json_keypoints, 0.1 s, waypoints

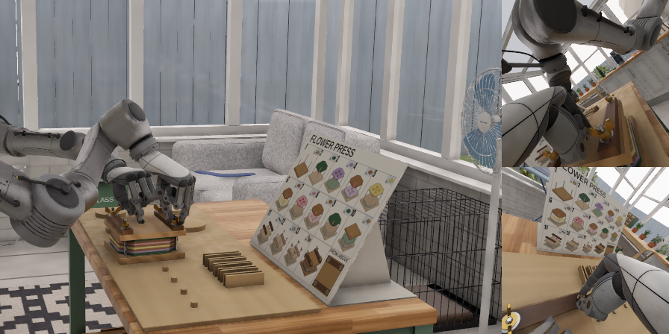R 701 -40 99, 4 3 -100, 77 -64 1, 1, tips 16 37 134, 18 60 136, 7 49 68, -11 47 60. L 639 24 84, 22 -54 -81, -29 76 -58, 0, tips 23 -48 87, 20 -49 133, 6 -47 81, -10 -43 72. Base. Camera 274 -1629 526, 34 92 -19, 94 -34 3
{"right": {"points": [695.9, -44.5, 219.1, 692.4, -33.6, 99.1, 708.8, -47.2, 99.3], "thumb": [16.3, 36.7, 133.7], "index": [17.9, 59.6, 135.8], "middle": [6.8, 48.8, 67.7], "ring": [-10.9, 46.9, 60.4]}, "left": {"points": [612.3, 88.8, 181.7, 635.7, 31.3, 78.5, 641.6, 16.2, 90.2], "thumb": [22.5, -47.8, 86.5], "index": [19.7, -48.9, 133.5], "middle": [6.2, -47.2, 80.7], "ring": [-10.5, -43.4, 71.9]}, "base": [0.0, 0.0, 0.000]}

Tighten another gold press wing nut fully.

{"right": {"points": [683.3, -51.9, 216.5, 692.3, -32.3, 98.1, 704.7, -48.0, 98.1], "thumb": [20.0, 70.6, 118.5], "index": [24.4, 25.9, 116.7], "middle": [6.8, 47.7, 68.9], "ring": [-10.9, 46.2, 60.7]}, "left": {"points": [611.8, 88.5, 170.4, 634.8, 31.2, 67.0, 640.8, 16.1, 78.6], "thumb": [22.4, -47.9, 86.5], "index": [21.0, -38.7, 128.5], "middle": [6.2, -47.4, 81.3], "ring": [-11.2, -43.7, 72.2]}, "base": [-0.1, -0.1, 0.000]}
